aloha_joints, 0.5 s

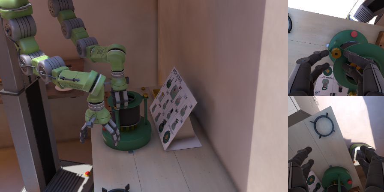R joints 31 24 60 20 133 130 -81, 551 -481 248, 0 0 -100, -100 -5 0, 119, tips 19 -67 146, 18 68 147, -18 67 147, -18 -68 147. L joints -41 56 2 50 128 137 112, 539 -199 249, 0 0 -100, -55 84 0, 34, tips 19 25 147, 18 -25 147, -18 -25 146, -18 24 146. Torso joints 813. Base. Camera 1012 -1473 1034, -23 84 -48, 97 25 -2
[-0.713, 0.973, 0.034, 0.869, 2.238, 2.391, 1.961, 0.27, 0.019, 0.025, 0.147, 0.018, -0.025, 0.147, -0.018, -0.025, 0.146, -0.018, 0.024, 0.146, 0.543, 0.420, 1.049, 0.346, 2.318, 2.275, -1.416, 0.94, 0.019, -0.067, 0.146, 0.018, 0.068, 0.147, -0.018, 0.067, 0.147, -0.018, -0.068, 0.147, 0.813, 0.000, 0.000, 0.000]

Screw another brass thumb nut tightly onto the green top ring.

[-0.721, 0.903, 0.020, 1.013, 2.148, 2.511, 2.890, 0.15, 0.019, 0.017, 0.146, 0.018, -0.016, 0.146, -0.018, -0.016, 0.145, -0.018, 0.016, 0.145, 0.543, 0.421, 1.048, 0.346, 2.318, 2.275, -1.416, 0.95, 0.019, -0.067, 0.146, 0.018, 0.068, 0.147, -0.018, 0.067, 0.147, -0.018, -0.067, 0.147, 0.813, 0.000, 0.000, 0.000]
